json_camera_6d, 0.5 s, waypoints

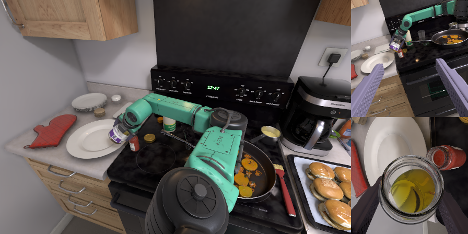R -238 67 722, -50 37 78, 65 75 6, 69. L -379 239 27, 41 -35 84, 88 37 -28, 80. Camera 1510, 0 -83 -56
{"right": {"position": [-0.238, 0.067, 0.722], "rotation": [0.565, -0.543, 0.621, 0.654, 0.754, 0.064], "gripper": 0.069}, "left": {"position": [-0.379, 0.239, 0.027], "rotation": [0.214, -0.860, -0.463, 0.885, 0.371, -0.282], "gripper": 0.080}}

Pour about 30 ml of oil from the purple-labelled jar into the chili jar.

{"right": {"position": [-0.261, 0.061, 0.747], "rotation": [0.605, -0.384, 0.697, 0.499, 0.866, 0.045], "gripper": 0.059}, "left": {"position": [-0.379, 0.239, 0.027], "rotation": [0.215, -0.859, -0.464, 0.884, 0.373, -0.281], "gripper": 0.080}}
